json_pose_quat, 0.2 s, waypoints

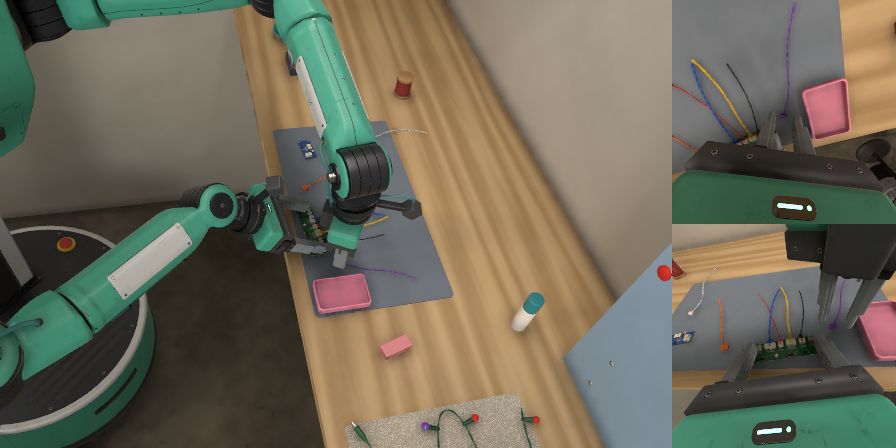R 613 292 16, 52 66 -54, 78 -62 0, 85. L 694 268 29, -1 -1 -100, 29 -96 1, 24. Camera 921 -278 870, -25 56 -79, 84 53 10
{"right": {"position": [0.613, 0.292, 0.016], "rotation": [0.210, -0.789, -0.382, -0.434], "gripper": 0.085}, "left": {"position": [0.694, 0.268, 0.029], "rotation": [0.005, 0.990, 0.144, -0.005], "gripper": 0.024}}

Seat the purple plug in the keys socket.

{"right": {"position": [0.614, 0.292, 0.007], "rotation": [0.209, -0.794, -0.380, -0.426]}, "left": {"position": [0.701, 0.270, 0.018], "rotation": [0.005, 0.989, 0.145, -0.006], "gripper": 0.018}}
